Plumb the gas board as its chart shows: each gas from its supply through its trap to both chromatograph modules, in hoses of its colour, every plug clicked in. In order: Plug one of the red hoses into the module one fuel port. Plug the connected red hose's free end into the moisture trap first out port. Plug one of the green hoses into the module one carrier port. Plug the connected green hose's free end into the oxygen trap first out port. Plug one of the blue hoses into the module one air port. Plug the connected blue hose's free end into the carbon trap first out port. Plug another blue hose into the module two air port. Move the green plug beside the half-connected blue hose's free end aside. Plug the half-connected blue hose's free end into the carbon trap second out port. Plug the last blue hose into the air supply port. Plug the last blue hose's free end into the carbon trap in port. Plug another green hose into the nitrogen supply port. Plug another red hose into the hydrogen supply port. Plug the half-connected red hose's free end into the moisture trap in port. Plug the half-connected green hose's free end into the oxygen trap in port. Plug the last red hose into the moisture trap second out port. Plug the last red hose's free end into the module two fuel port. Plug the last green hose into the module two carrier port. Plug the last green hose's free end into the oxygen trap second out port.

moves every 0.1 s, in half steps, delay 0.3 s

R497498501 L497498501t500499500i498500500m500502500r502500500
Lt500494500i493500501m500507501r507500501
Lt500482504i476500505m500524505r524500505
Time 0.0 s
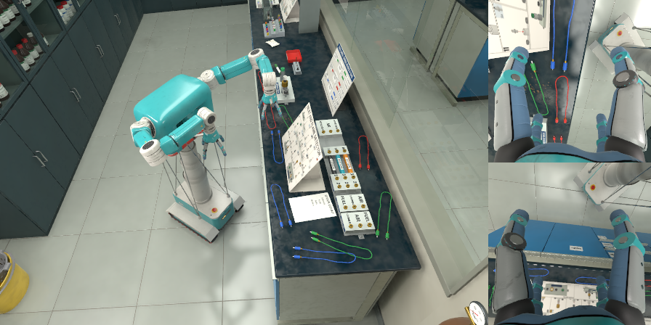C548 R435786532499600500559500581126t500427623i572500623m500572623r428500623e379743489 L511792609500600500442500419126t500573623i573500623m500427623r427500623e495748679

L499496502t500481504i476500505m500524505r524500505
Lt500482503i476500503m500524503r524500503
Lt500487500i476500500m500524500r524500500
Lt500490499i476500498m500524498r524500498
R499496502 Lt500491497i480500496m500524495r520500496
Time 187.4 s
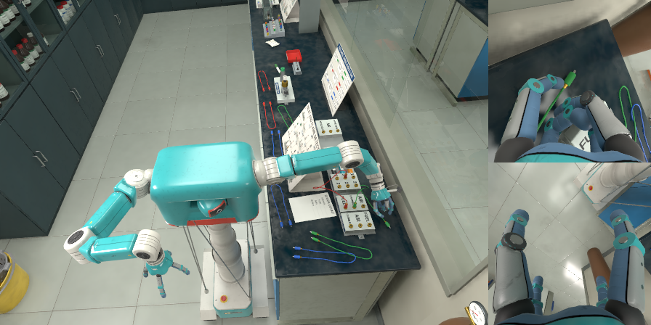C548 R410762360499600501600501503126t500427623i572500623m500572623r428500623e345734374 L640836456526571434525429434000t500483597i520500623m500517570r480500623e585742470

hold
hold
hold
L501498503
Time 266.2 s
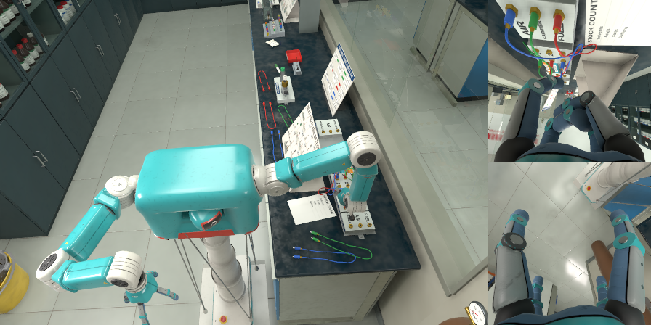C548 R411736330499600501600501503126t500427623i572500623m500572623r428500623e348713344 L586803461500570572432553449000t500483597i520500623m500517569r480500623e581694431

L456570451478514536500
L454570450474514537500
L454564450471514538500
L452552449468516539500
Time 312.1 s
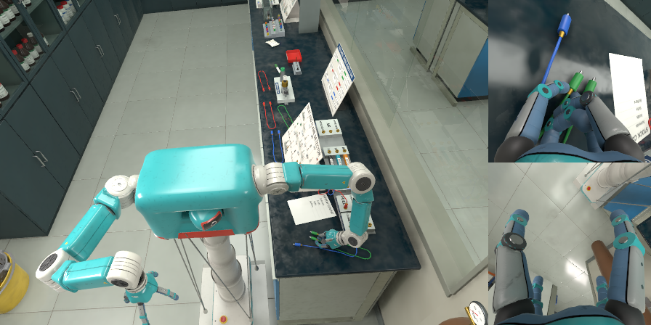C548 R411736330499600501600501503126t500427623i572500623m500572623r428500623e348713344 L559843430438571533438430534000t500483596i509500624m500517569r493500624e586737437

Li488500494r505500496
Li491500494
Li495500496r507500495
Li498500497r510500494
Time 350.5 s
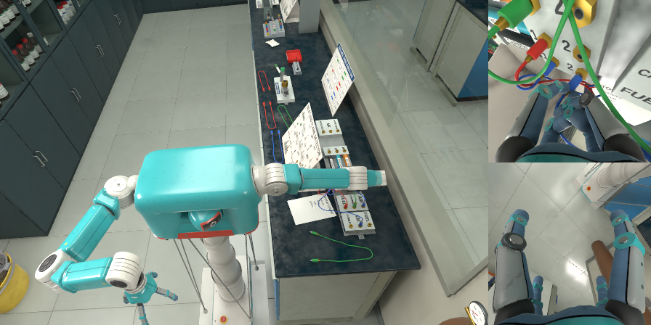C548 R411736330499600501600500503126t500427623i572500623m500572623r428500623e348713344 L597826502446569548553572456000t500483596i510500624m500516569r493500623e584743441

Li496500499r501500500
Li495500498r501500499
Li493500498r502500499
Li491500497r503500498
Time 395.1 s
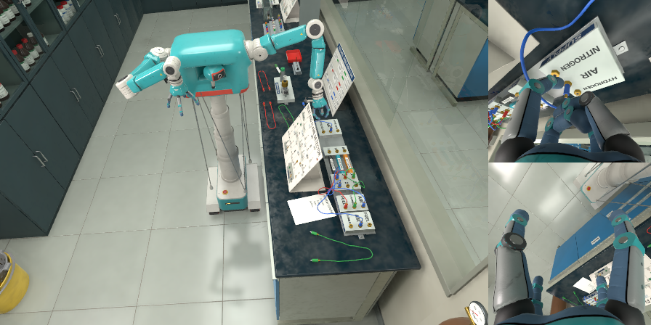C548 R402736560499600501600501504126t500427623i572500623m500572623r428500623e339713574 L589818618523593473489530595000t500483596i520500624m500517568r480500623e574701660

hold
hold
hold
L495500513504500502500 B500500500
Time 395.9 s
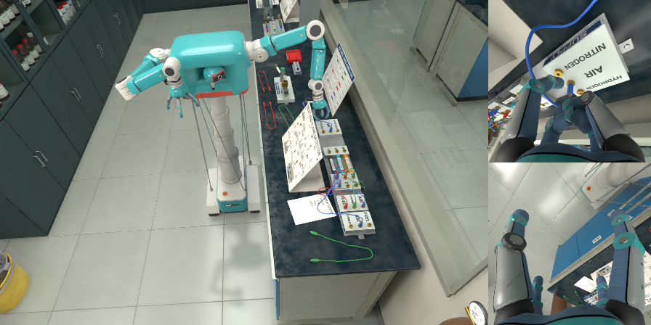C548 R402736559499600501600501504126t500427623i572500623m500572623r428500623e339713572 L589819620523594476488527596000t500483596i520500624m500517568r480500623e574701658

L482506553525498508500
L480506559528496510500
L478506562533496509500
L477506571540498513500
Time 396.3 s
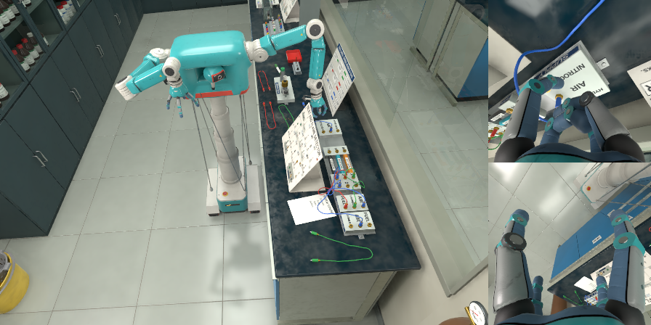C548 R402736559499600501600501504126t500427623i572500623m500572623r428500623e339713572 L585820630519598492486511598000t500483596i520500624m500517568r480500623e573699658

L475504576543498516500
L475502576547498518500
L475502576547498518500
L475502574549498518500
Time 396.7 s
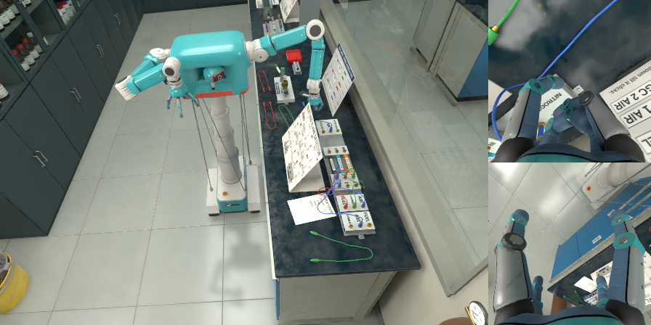C548 R402736559499600501600501504126t500427623i572500623m500572623r428500623e339713572 L579822648508597525484477596000t500482596i520500624m500517568r480500623e574701659

L477504575549500516500
L479516571547500518500
L480528568541500515500
L485542557527500509500
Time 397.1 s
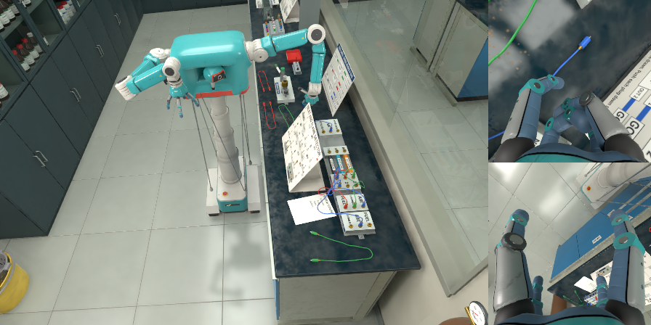C548 R402736559499600501600501504126t500427623i572500623m500572623r428500623e339713572 L575822663497584554487446583000t500483596i520500624m500517568r480500623e576710660

L490550544
L494546530
L495536517
L499520508
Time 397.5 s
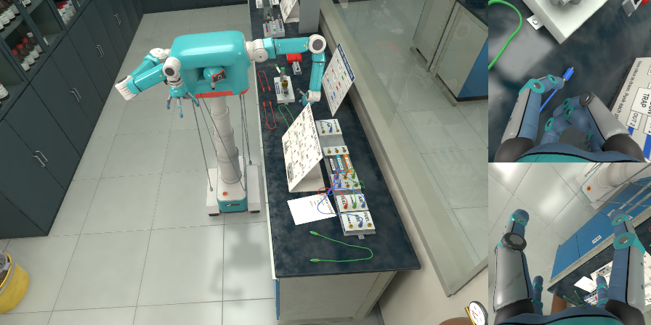C548 R402736559499600501600501504126t500427623i572500623m500572623r428500623e339713572 L571831676491570570492429570000t500482596i520500624m500517568r480500623e577725663

hold
hold
hold
hold
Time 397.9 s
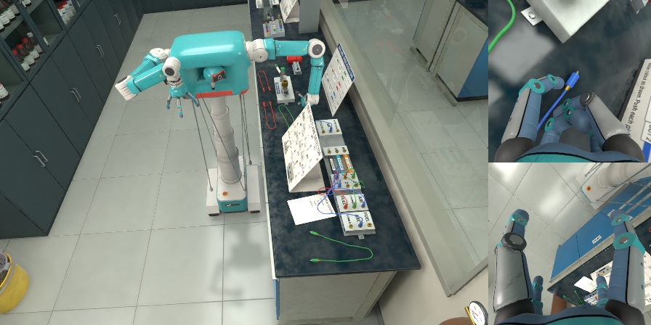C548 R402736559499600501600501504126t500427623i572500623m500572623r428500623e339713572 L571836679491571570491429570000t500483596i520500624m500517568r480500623e577730665

hold
L500498500
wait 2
L501502507
L503506512500502500500
L503510514
L502514510
L501518507
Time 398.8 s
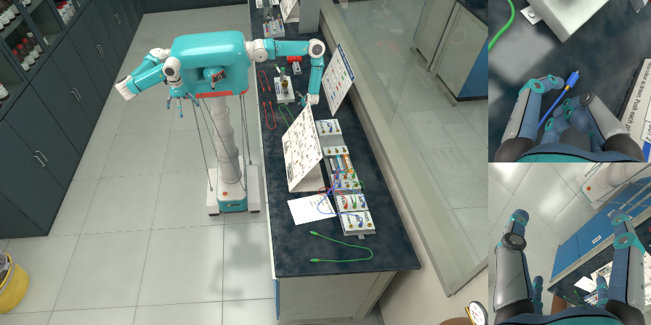C548 R402736559499600501600501504126t500427623i572500623m500572623r428500623e339713572 L571837679491571570491429570000t500482596i520500624m500517568r480500623e577731665

L500518504
L499516502
L502512501
hold
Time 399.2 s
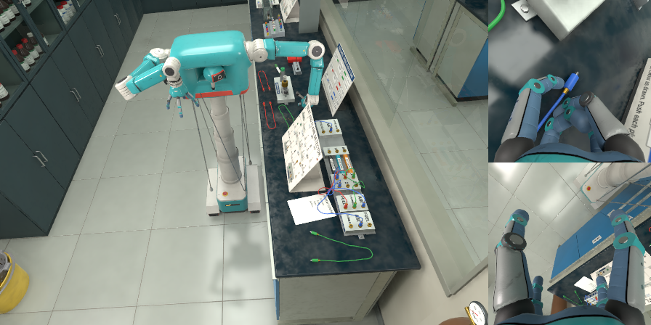C548 R402736559499600501600501504126t500427623i572500623m500572623r428500623e339713572 L571841681491571570492429570000t500483596i520500624m500517568r480500623e577734666

L499500502i500500499
Li501500499
hold
Lr500500501
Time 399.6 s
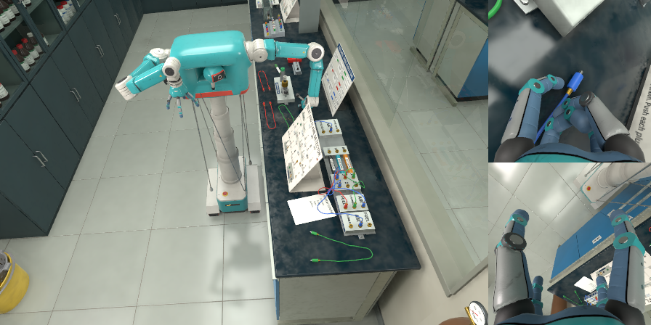C548 R402736559499600501600501504126t500427623i572500623m500572623r428500623e339713572 L572843681492571570492429570000t500482596i520500623m500517568r480500623e576736666

hold
L499498502
Lr500500501
Li500500501
Lr499500501
hold
Li491500500r499500500
Li490500500r510500500
Li490500500
Li490500500
Li491500499
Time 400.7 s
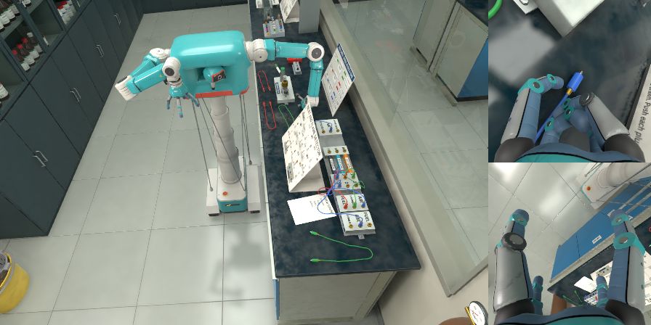C548 R402736559499600501600501504126t500427623i572500623m500572623r428500623e339713572 L572843681492571570492429570000t500482596i517500624m500517568r481500624e576736666

Li494500499
Li494500497r504500500
Li495500496r505500499
hold
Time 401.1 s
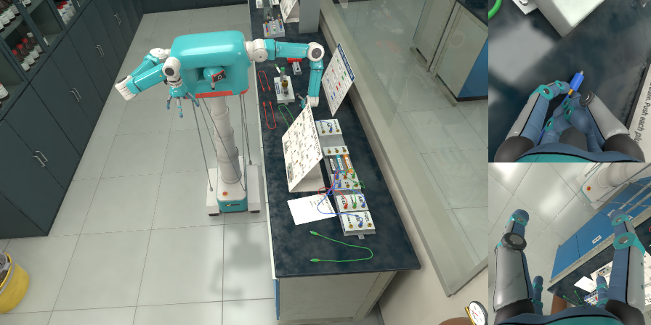C548 R402736559499600501600501504126t500427623i572500623m500572623r428500623e339713572 L571842682492571570492429570000t500483596i507500624m500517568r489500624e576736666

Li497500496r504500499
Li496500496
hold
Li495500498
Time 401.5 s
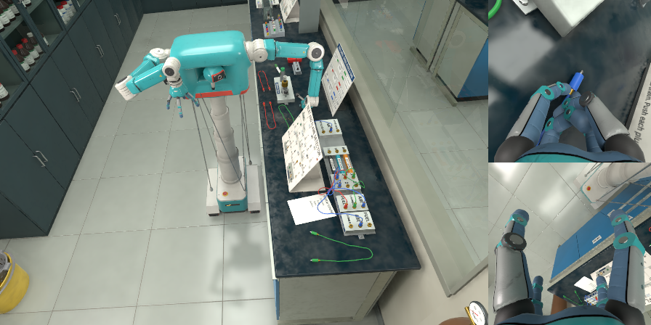C548 R402736559499600501600501504126t500427623i572500623m500572623r428500623e339713572 L572842682492571570492429570000t500483596i507500623m500517568r490500625e576736666

Li496500500
Li502500499r503500499
Li510500500r502500500
Li510500500r501500500
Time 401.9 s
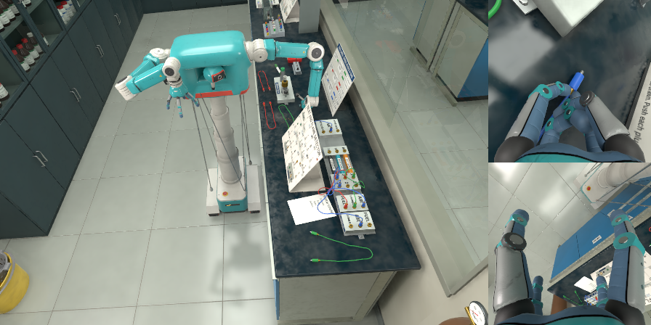C548 R402736559499600501600501504126t500427623i572500623m500572623r428500623e339713572 L572842682492570570492429570000t500483596i506500622m500517568r490500625e576736666

Li510500499r498500500
Li503500499r496500500
Li499500500r494500500
Li497500500r493500500
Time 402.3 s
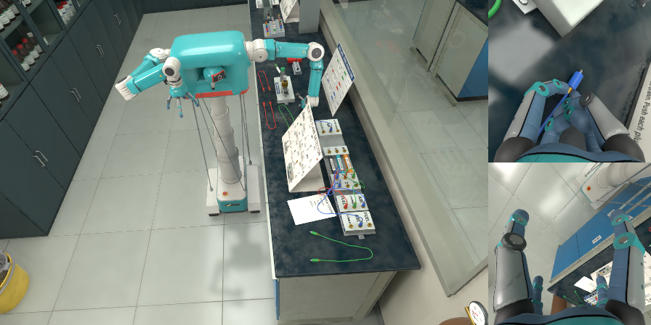C548 R402736559499600501600501504126t500427623i572500623m500572623r428500623e339713572 L572842682492570570492429570000t500483596i514500622m500517568r491500625e576736666

Lr492500502
Li498500500r493500503
Lr496500503
Lr502500502
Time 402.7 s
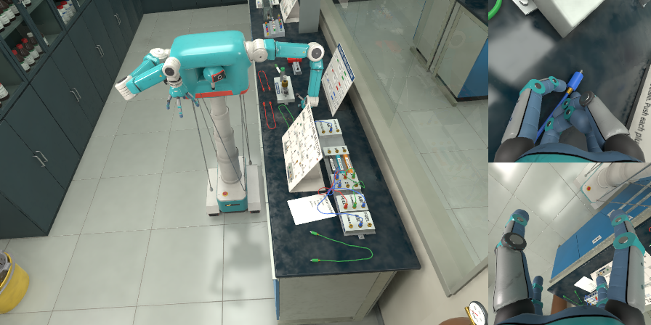C548 R402736559499600501600501504126t500427623i572500623m500572623r428500623e339713572 L571843682492571570492429570000t500482596i514500621m500517568r488500623e576736666

Lr506500501
Lr507500500
Lr505500500
L498502504r503500499
L498500506r499500499
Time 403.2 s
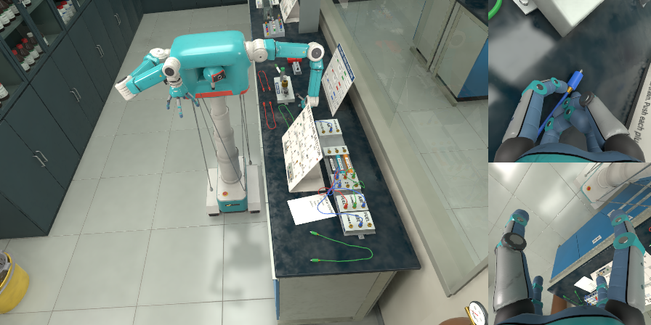C548 R402736559499600501600501504126t500427623i572500623m500572623r428500623e339713572 L572842681492570570492429570000t500483596i513500621m500517568r490500625e576736666

Lr493500500
Lr490500500
Lr490500500
Lr489500501
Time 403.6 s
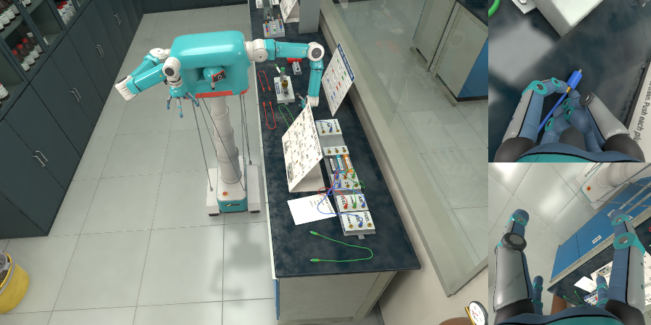C548 R402736559499600501600501504126t500427623i572500623m500572623r428500623e339713572 L572842682492571570492429570000t500482596i513500621m500517568r493500624e576736666

Li492500500r493500499
Lr510500499
Li494500501
Li498500501
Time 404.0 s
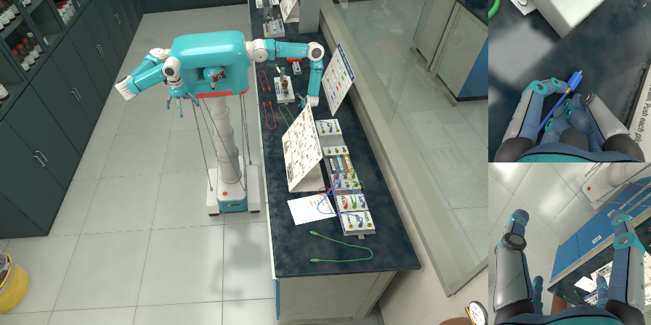C548 R402736559499600501600501504126t500427623i572500623m500572623r428500623e339713572 L572843682492571570492429570000t500483596i513500621m500517568r483500624e576736666

hold
Li499500501r503500499
Li497500500
Li495500499
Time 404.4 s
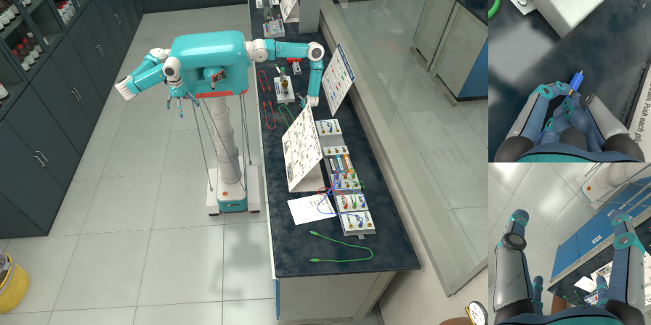C548 R402736559499600501600501504126t500427623i572500623m500572623r428500623e339713572 L572842682492571570492429570000t500483596i508500623m500517568r491500624e576736666

Li494500498
Li493500497
Li493500496
hold
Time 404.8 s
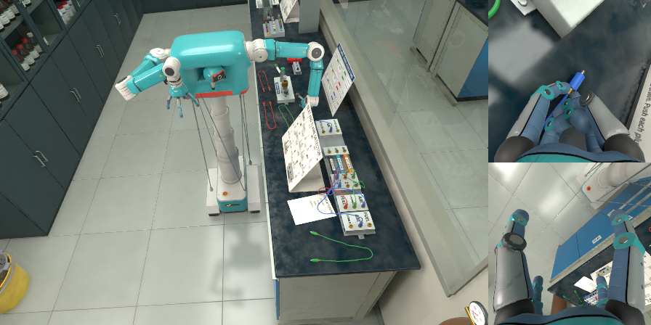C548 R402736559499600501600501504126t500427623i572500623m500572623r428500623e339713572 L572842682492571570492429570000t500482596i508500624m500517568r491500624e576736666

hold
hold
Li510500500r497500500
Lr496500500
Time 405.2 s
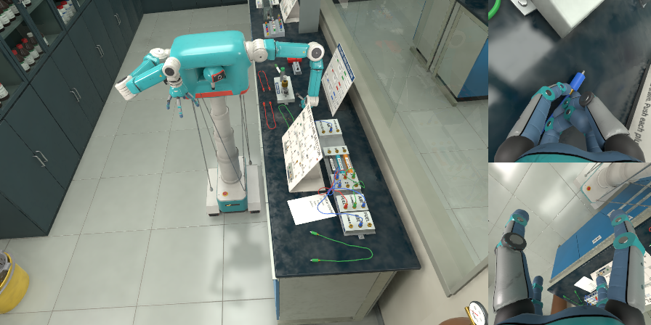C548 R402736559499600501600501504126t500427623i572500623m500572623r428500623e339713572 L572842682492571570492429570000t500483596i506500624m500517568r490500624e576736666

Li510500500r495500500
Li505500501r495500501
Li500500501
Li498500500r499500502
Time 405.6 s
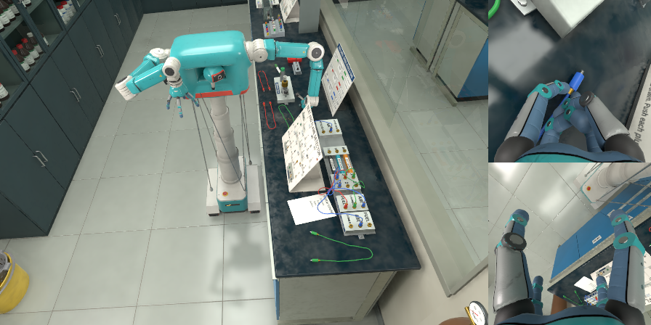C548 R402736559499600501600501504126t500427623i572500623m500572623r428500623e339713572 L572843682492571570492429570000t500482596i513500623m500517568r488500624e576736666

Li497500500r501500502
Lr505500501
Lr505500501
Lr505500499
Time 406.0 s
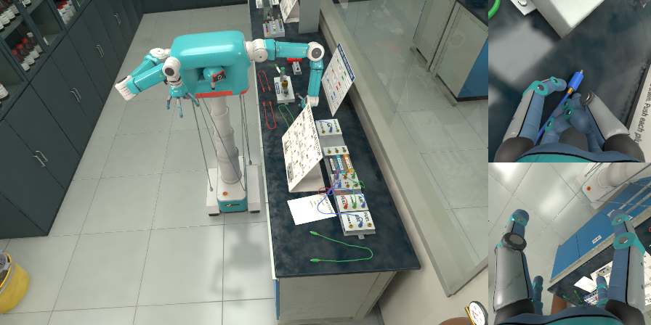C548 R402736559499600501600501504126t500427623i572500623m500572623r428500623e339713572 L572842682492571570492429570000t500483596i515500624m500517568r486500625e576736666

Lr504500498
L497502501r501500497
Lr494500499
L499498502r490500500
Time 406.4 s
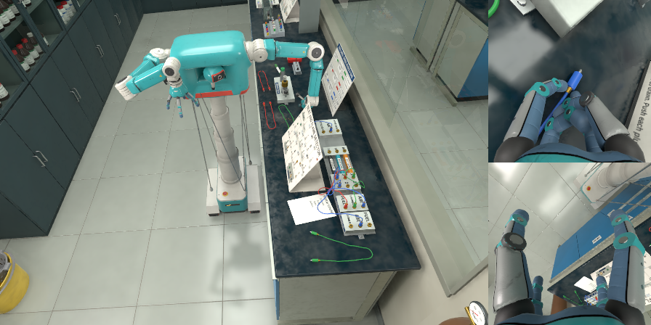C548 R402736559499600501600501504126t500427623i572500623m500572623r428500623e339713572 L572842682492571570492429570000t500483596i513500624m500517568r491500626e576736666

L500498504r493500501
Lr499500501
Lr503500501
Lr507500500
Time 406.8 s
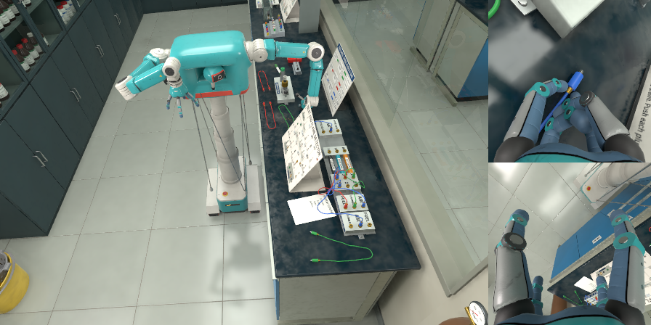C548 R402736559499600501600501504126t500427623i572500623m500572623r428500623e339713572 L571843682492571570492429570000t500482596i513500624m500517568r486500624e576736666

L499498502r509500500
hold
Li494500499r507500498
Lr506500496
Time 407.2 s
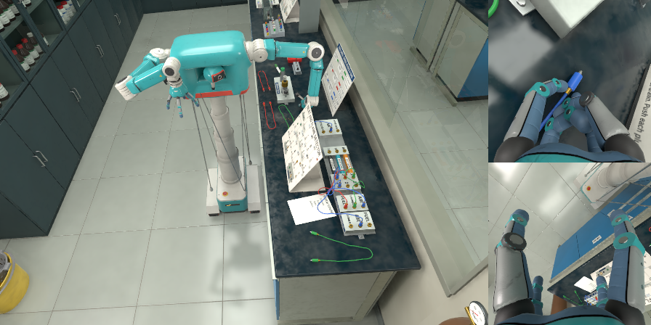C548 R402736559499600501600501504126t500427623i572500623m500572623r428500623e339713572 L572842683492571570492429570000t500483596i513500624m500517568r491500625e576736666

Li492500499r502500497
Li488500497r497500498
Li487500496r496500499
Li485500493r498500498
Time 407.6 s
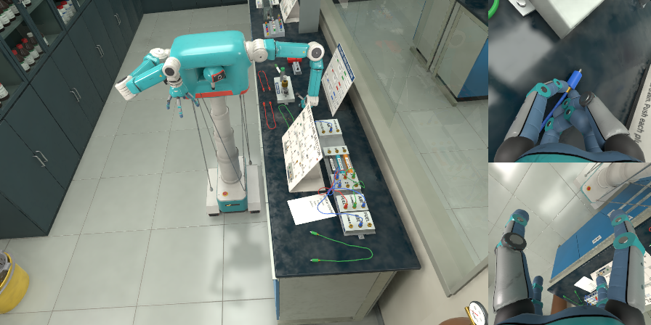C548 R402736559499600501600501504126t500427623i572500623m500572623r428500623e339713572 L571842683492571570492429570000t500482596i511500624m500517568r495500624e576736666

Li487500493r503500497
Li492500493r509500496
Li498500497r513500497
hold
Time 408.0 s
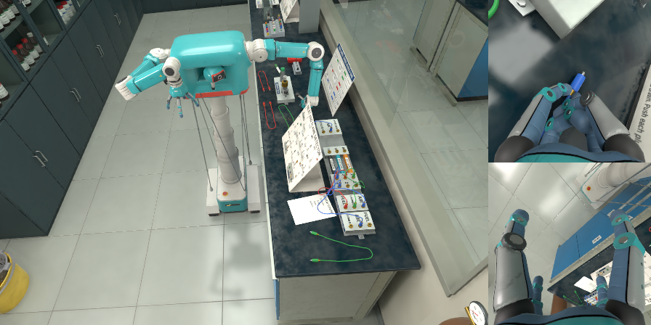C548 R402736559499600501600501504126t500427623i572500623m500572623r428500623e339713572 L572842683492571570492429570000t500483596i503500623m500517568r487500624e576736666

hold
hold
L499490502
L499482502
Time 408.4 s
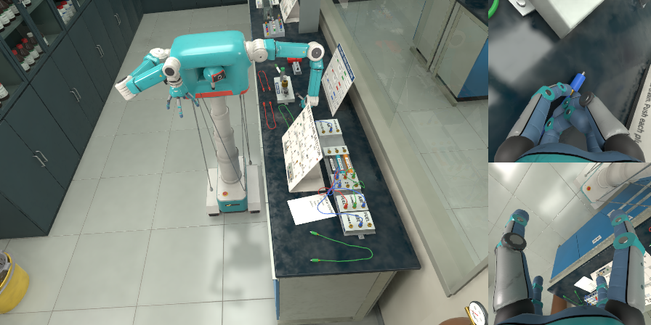C548 R402736559499600501600501504126t500427623i572500623m500572623r428500623e339713572 L572842683492571570492429570000t500483596i507500623m500517568r491500624e576736666

L500472500
L500466500
L499476502
L499490502
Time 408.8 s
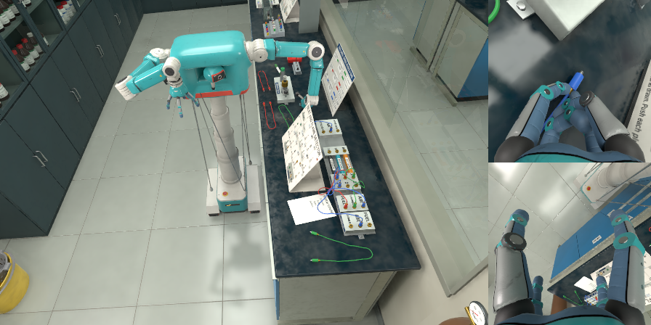C548 R402736559499600501600501504126t500427623i572500623m500572623r428500623e339713572 L571839682492571570492429570000t500482596i507500623m500517568r492500624e577732666

hold
hold
L499514502
L500528500
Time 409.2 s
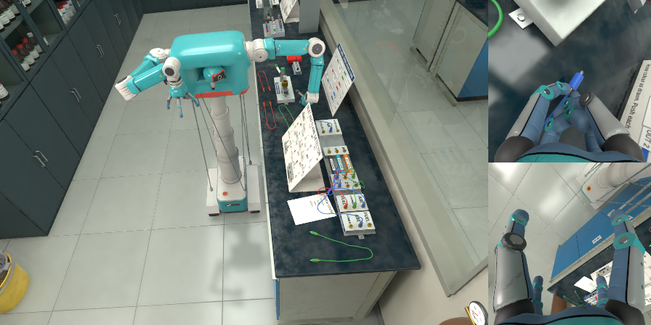C548 R402736559499600501600501504126t500427623i572500623m500572623r428500623e339713572 L571836682492571570492429570000t500483596i507500623m500516568r492500624e577729666

L500526500
L501516503
L499508502
hold
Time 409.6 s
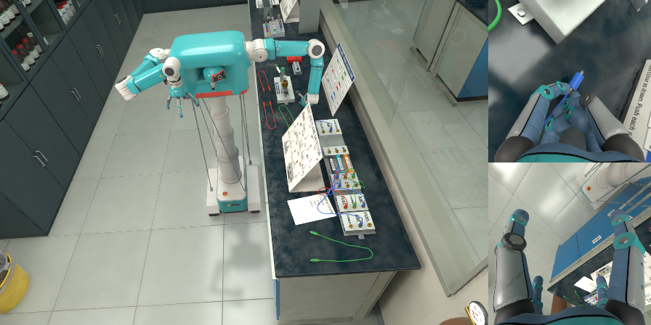C548 R402736559499600501600501504126t500427623i572500623m500572623r428500623e339713572 L572841682491571570492429570000t500482596i507500623m500517568r492500624e577734666

hold
hold
Li510500500r490500500
hold
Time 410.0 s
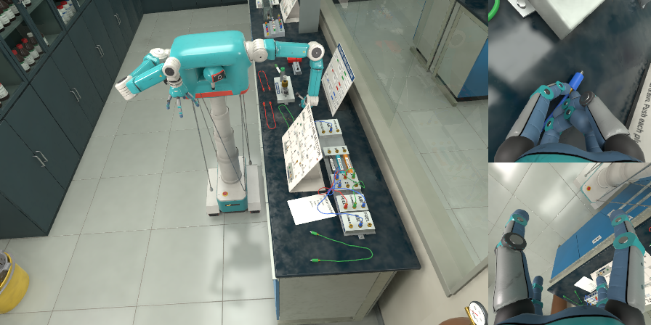C548 R402736559499600501600501504126t500427623i572500623m500572623r428500623e339713572 L571842683492571570492429570000t500483596i507500623m500517568r492500624e576735666

Li510500500r490500500
Li511500500r490500500
Li506500500r495500500
Li502500500r498500499
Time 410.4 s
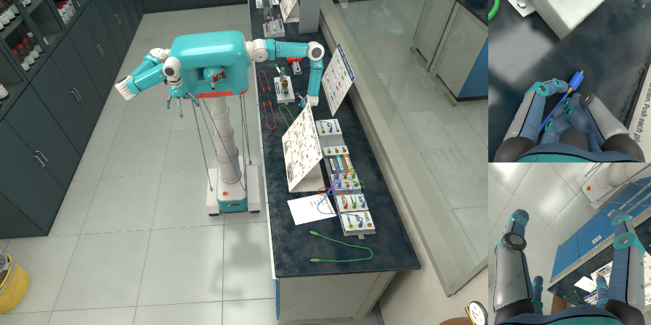C548 R402736559499600501600501504126t500427623i572500623m500572623r428500623e339713572 L571842683492571570492429570000t500483596i515500623m500516568r484500624e576735666

hold
hold
hold
L500502504500506500500
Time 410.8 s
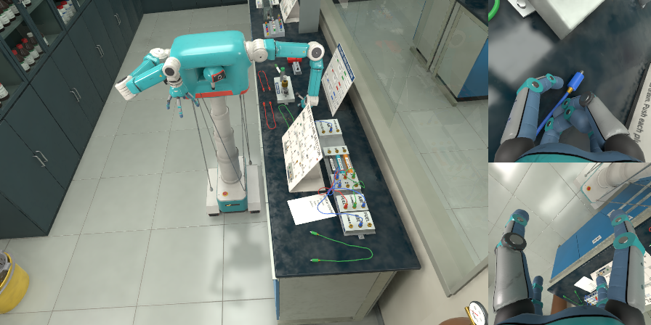C548 R402736559499600501600501504126t500427623i572500623m500572623r428500623e339713572 L571842683492571570492429570000t500482596i520500623m500517568r480500623e576735666

L501504509498512499500
hold
hold
L499500502r499500501
Li501500501
